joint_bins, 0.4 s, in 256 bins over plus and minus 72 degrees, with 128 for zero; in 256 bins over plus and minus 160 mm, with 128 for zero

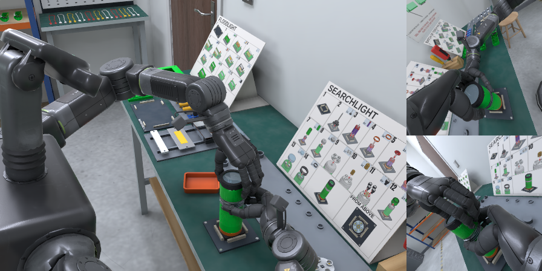R joints 58 51 -55 107 -55 35 -159, 465 -44 910, -40 88 -25, 91 42 1, 50, tips 17 15 124, 23 81 126, 5 79 126, -12 77 121, -27 75 109. L joints 109 26 -84 100 101 -62 -2, 464 -38 953, 1 1 -100, -23 97 1, 62, tips 15 -8 124, 21 -85 125, 4 -85 125, -12 -86 122, -27 -87 110. Torso joints 180. Base. Camera 33 -610 1533, 44 72 -53, 85 -52 0

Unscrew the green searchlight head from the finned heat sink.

128 128 128 128 128 128 128 94 127 128 127 128 128 128 128 128 128 128 128 128 128 128 128 114 106 149 89 151 80 39 108 128 123 128 128 132 128 128 132 128 128 132 128 129 130 128 128 128 128 128
